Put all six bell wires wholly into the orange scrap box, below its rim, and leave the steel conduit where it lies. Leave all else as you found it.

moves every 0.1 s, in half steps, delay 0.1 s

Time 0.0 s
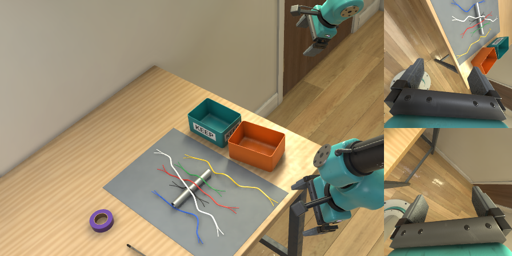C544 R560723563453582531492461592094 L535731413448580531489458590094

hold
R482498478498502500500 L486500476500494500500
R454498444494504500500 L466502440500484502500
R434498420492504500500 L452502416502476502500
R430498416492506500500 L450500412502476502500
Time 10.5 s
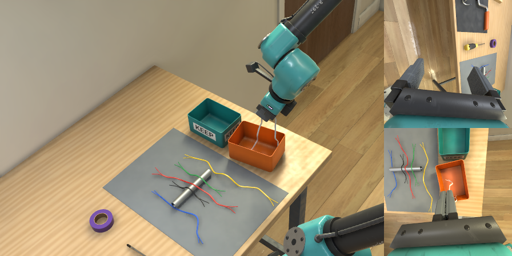C544 R519728487461589523554503584000 L508731364435575506455455577094

R484560508492496486500
R492560508492496488500
R498558506492496488500
R500556508492498486500
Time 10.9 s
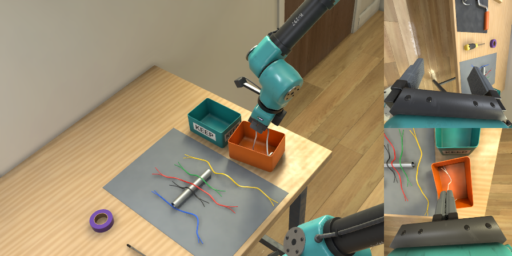C544 R516741488470594516552502586000 L508731364435575506455455577094

R498558508492498486500
R498558508492496488500
R500558508492496488500
R500558508492498488500
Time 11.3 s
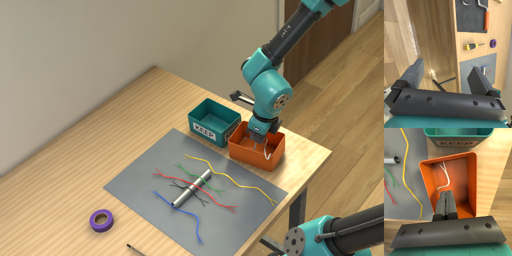C544 R516753490479597510550501587000 L508731364435575506455455577094

R498556508492498488500
R500552506494498488500
R500534504496498492500
hold
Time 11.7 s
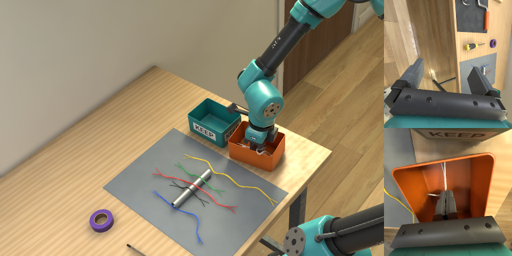C544 R516765492488599506549501587000 L508731364435575506455455577094

R500500500
hold
hold
R500500500500500500526
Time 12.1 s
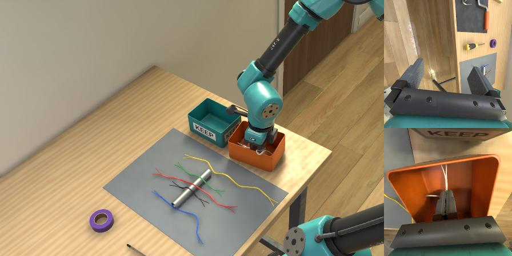C544 R516766492489599505548501588000 L508731364435575506455455577094

hold
hold
hold
hold
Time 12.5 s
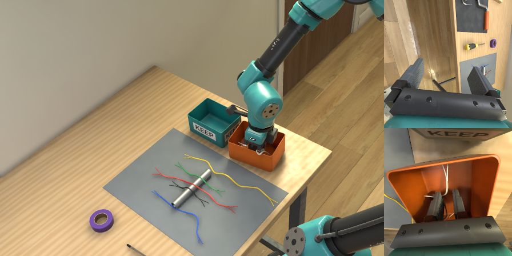C544 R516766492489599505548501588026 L508731364435575506455455577094

hold
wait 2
R500470500
R500440500
R500428500
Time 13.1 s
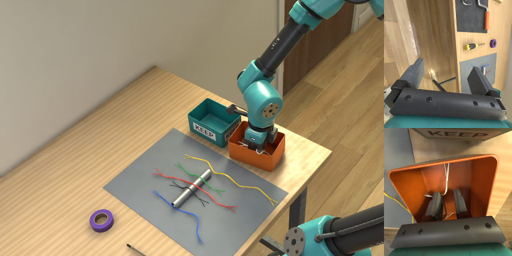C544 R516763492489599505548501588026 L508731364435575506455455577094

R496432496
R484442486504502506500
R470456472510504514503
R454478456514506520500
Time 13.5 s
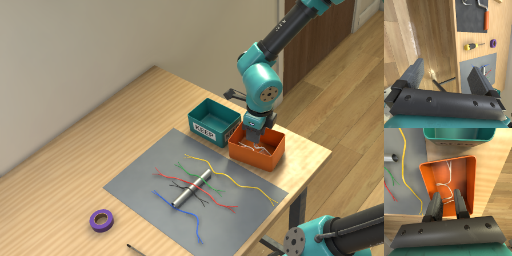C544 R514749490487599506549501587026 L508731364435575506455455577094

R442496444516508524500
R438510440518508524500
R442518444518508526505
R442526444518508526500
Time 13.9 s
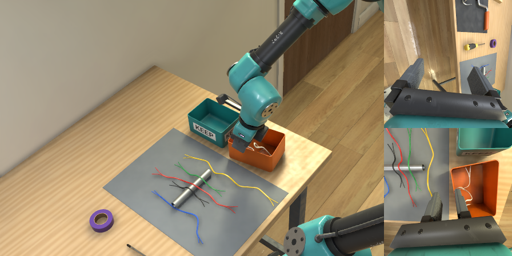C544 R503747479471594518553500585029 L508731364435575506455455577094

R446528448518508526500
R466518466512506516500
R488506488
L500500500
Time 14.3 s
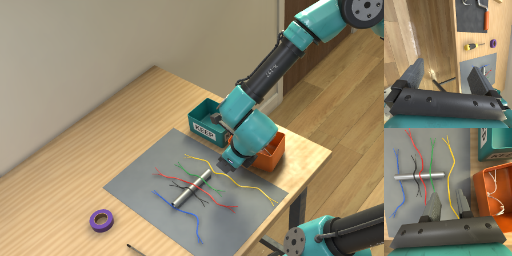C544 R493751469458586530558500582034 L508731364435575506455455577094

hold
hold
hold
R494522504500500500492
R486544510500502500486
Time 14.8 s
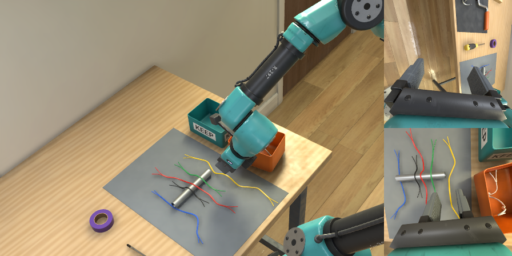C544 R492752469457585530558500581034 L508731364435575506455455577094

R484554512500504500500
R486548510500504500500
R490536506
R496524502500502500500
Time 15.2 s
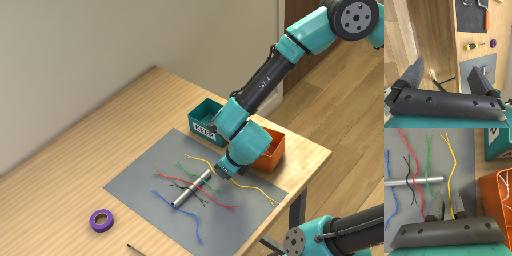C544 R489762471459586531560500580020 L508731364435575506455455577094

R500518500
R500516500
R500510500
hold
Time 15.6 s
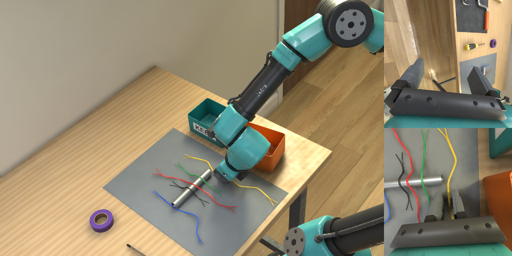C544 R489766471459586531560500580020 L508731364435575506455455577094

hold
R500500500500500500480
hold
hold
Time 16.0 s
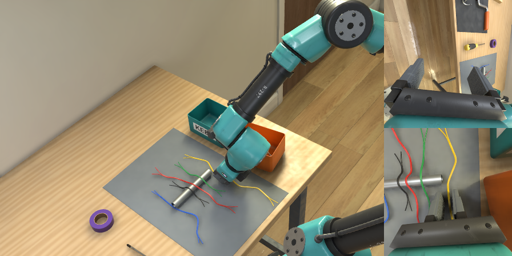C544 R489767471459586531560500580015 L508731364435575506455455577094

hold
hold
hold
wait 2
R500478500
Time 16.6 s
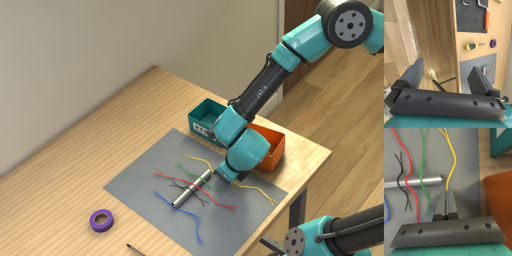C544 R489767471459586531560500580000 L508731364435575506455455577094

R500456500
R500442502500500502500
R502436502
R504424504502498502500
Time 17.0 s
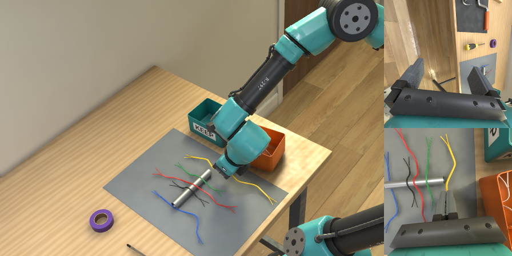C544 R489759471458585531560500580000 L508731364435575506455455577094

R506416506502498502500
R508414508502498502500
R510416510502498502500
R514416514504498504500
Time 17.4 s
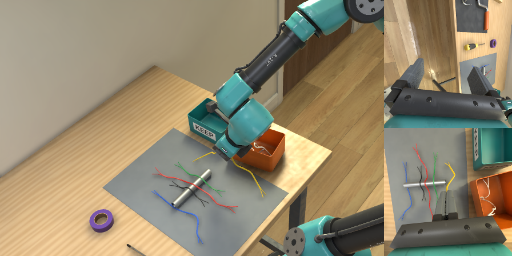C544 R490741473456584532559500580000 L508731364435575506455455577094

R516418516504498504500
R520420518504496504500
R522428520504496504500
R514454514502498504500
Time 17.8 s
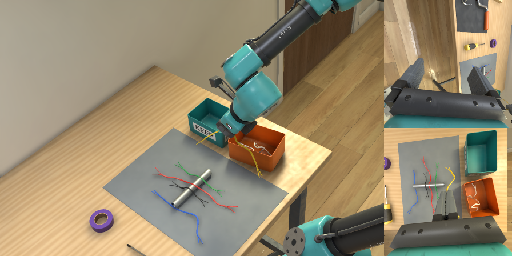C544 R494723476453582533558500582000 L508731364435575506455455577094

hold
hold
hold
R500500500
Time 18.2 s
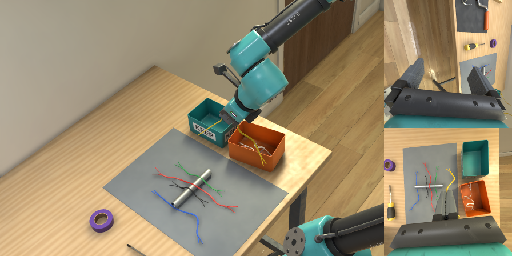C544 R496717478451581533557500582000 L508731364435575506455455577094

hold
hold
R542500504498496498500
R586500506496494498500
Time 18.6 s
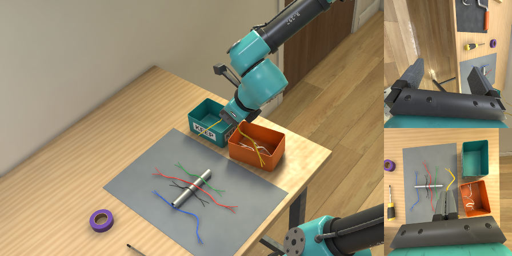C544 R496717478451581533557500582000 L508731364435575506455455577094

R604498510496492498500
R600502508496492496500
R602502510496492496500
R596508508496492496500
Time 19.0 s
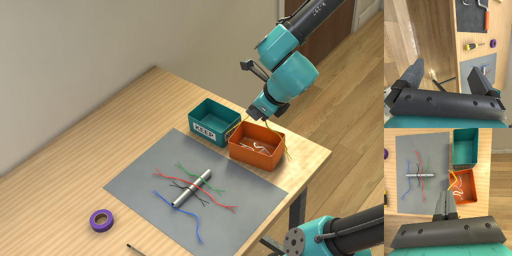C544 R516717480451582529552501585000 L508731364435575506455455577094

R568530508
R534556508498498498500
R502572508
R482572508500498498500
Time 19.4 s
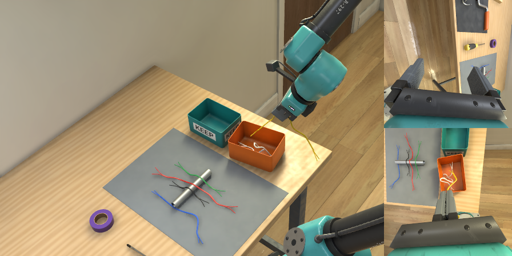C544 R530724482451584525549502587000 L508731364435575506455455577094

R466564512
R456548518
R446520528500502498500
R440492538498502496500
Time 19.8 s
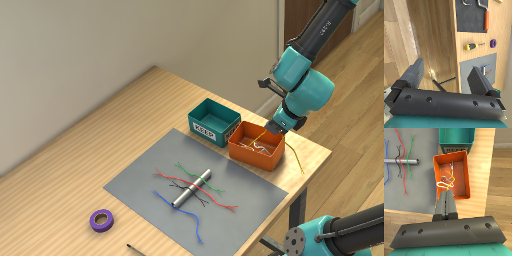C544 R524738484452584524548502588000 L508731364435575506455455577094

R438476540
R438474542498500498500
R436476542
R436476540498502498500
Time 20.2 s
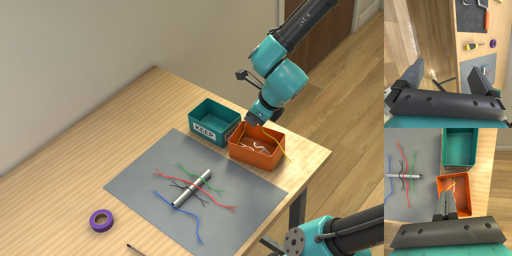C544 R510734493454586524549502587000 L508731364435575506455455577094

R438476540498502496500
R442478536
R470500512498500496500
R502522486498500496500
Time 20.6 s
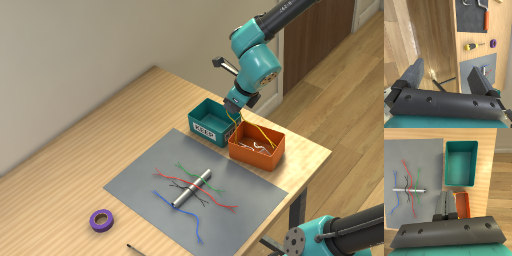C544 R497729501457587524550501587000 L508731364435575506455455577094

R526536470498500496500
R538540460498500496500
R542540458498502496500
R544542458498502496500
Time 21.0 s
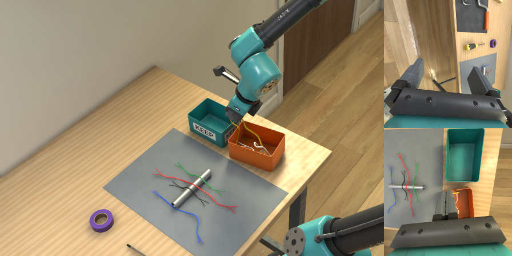C544 R501736496460589522550501587000 L508731364435575506455455577094

R542544462496500494500
R540544464496500494500
R530548472496502492500
R522554482494502490500
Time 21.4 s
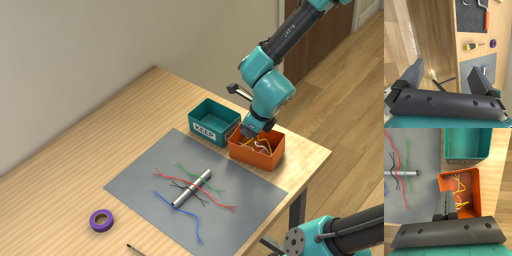C544 R510745487463591520551501586000 L508731364435575506455455577094

R516558492494502488500
R512556496494502488500
R510556498492500488500
R508552502492500490500
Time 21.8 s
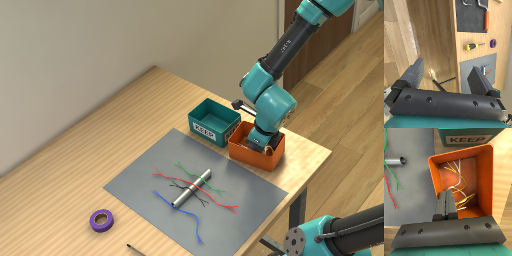C544 R514757485471594517552500585000 L508731364435575506455455577094

R508534510496500494500
R508514518
R506502516
hold
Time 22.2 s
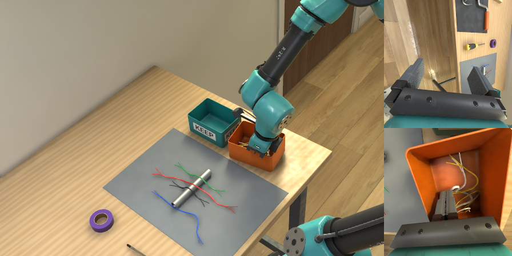C544 R515765487476596514552501585000 L508731364435575506455455577094

hold
hold
R500500500500500500526
hold
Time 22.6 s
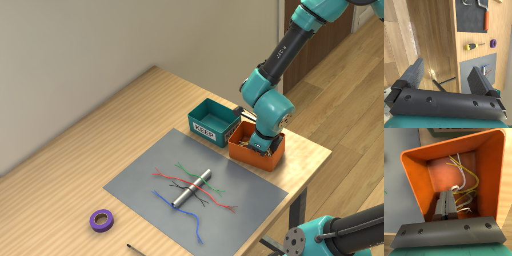C544 R516765488476596514552501585000 L508731364435575506455455577094

hold
hold
hold
hold
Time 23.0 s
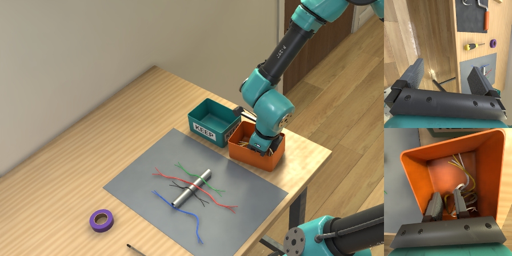C544 R516765488476596514552501585026 L508731364435575506455455577094

hold
hold
R500470500
R500440500
R500428500
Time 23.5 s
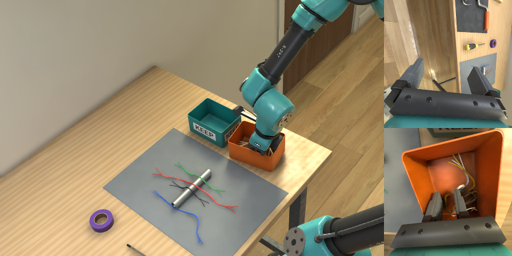C544 R516762488476596514552501585026 L508731364435575506455455577094

R494434496
R474446482502502504500
R452462464506504508503
R436482452510504512500
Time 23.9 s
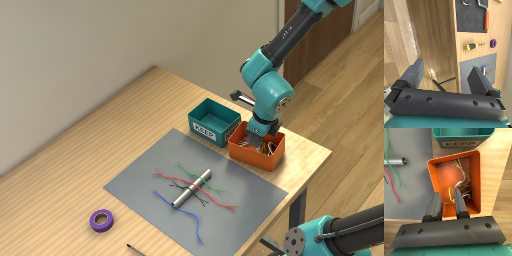C544 R513748486475596515553501585026 L508731364435575506455455577094

R426498446510502514503
R424510442510502514500
R424516442510504514500
R426520444510504516500
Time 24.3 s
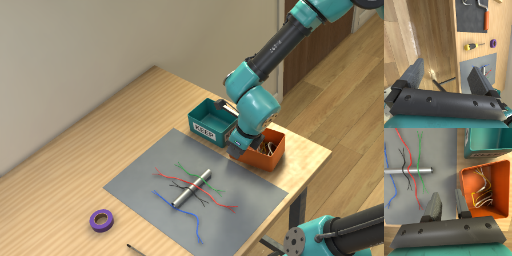C544 R499747474467592522555500584030 L508731364435575506455455577094

R426524446512504516503
R426526446512504516500
R432526448510504516500
R458516468506502510500
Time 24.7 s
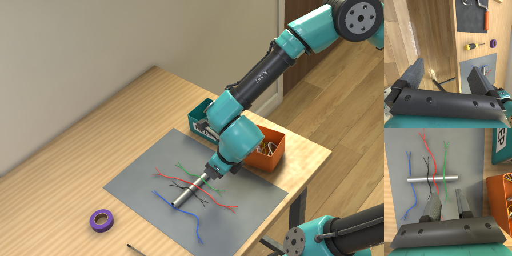C544 R483751462458586530557499582033 L508731364435575506455455577094

R486506490
hold
hold
R476508516496508498494
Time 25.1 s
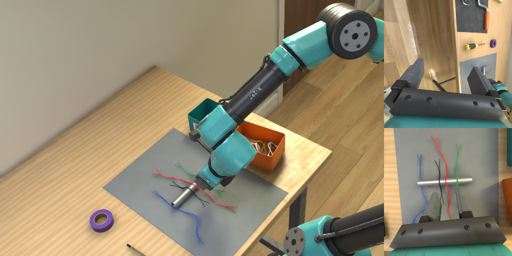C544 R477754458455583533558500581033 L508731364435575506455455577094

R452516534494516492487
R444522542492518490500
R446522538492516492500
R454534532494512494500
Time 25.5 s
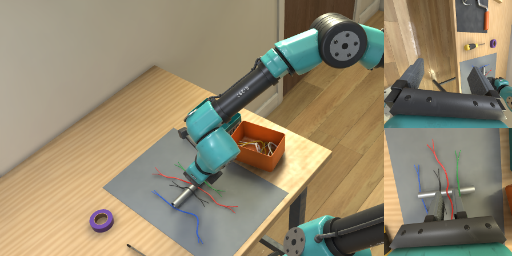C544 R469756463462586533565500576020 L508731364435575506455455577094

R466544524496506496500
R480542514
R490534506
R498526502
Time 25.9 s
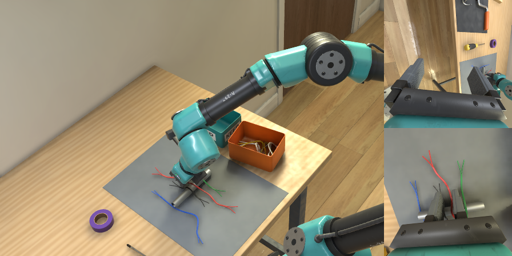C544 R461764469467588533570500572020 L508731364435575506455455577094

R500518502
R500512500
hold
R500510500500502500480
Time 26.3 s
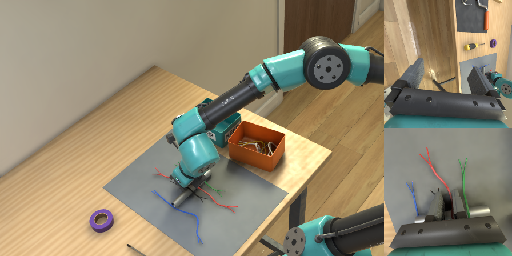C544 R461767469466588532570500572020 L508731364435575506455455577094

hold
R500510502502500498500
hold
hold
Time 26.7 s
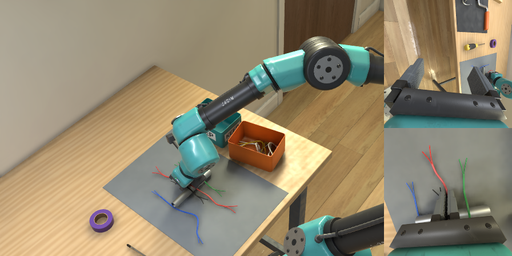C544 R461767469466588532570501571001 L508731364435575506455455577094

hold
hold
hold
hold
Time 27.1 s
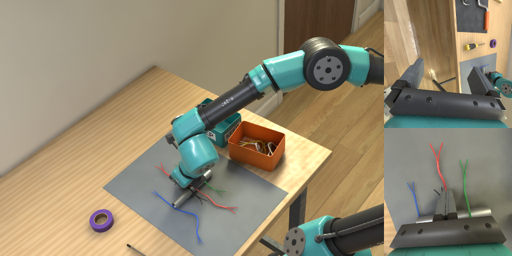C544 R461767468466588532570501571000 L508731364435575506455455577094

hold
hold
R502490504
R502470504
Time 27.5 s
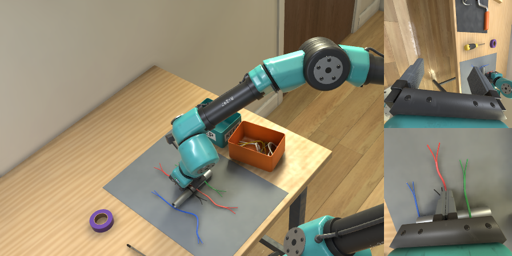C544 R461767468466588532570501571000 L508731364435575506455455577094

R504448502502500500500
R506436502502502502500
R508426504504502504500 L500500500
R512422506504502504500
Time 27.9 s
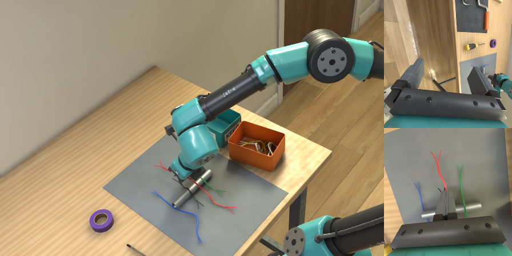C544 R461757469466588533570500571000 L508731364435575506455455577094

R514418506504504502500
R514418508504504502500
R518420510504504504500
R524420512504504504500
